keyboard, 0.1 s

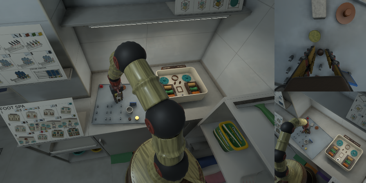R -149 891 576, 0 100 0, 92 0 40, 35. Base. Camera 1738, 0 81 59, 100 0 0

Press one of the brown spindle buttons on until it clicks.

> x22
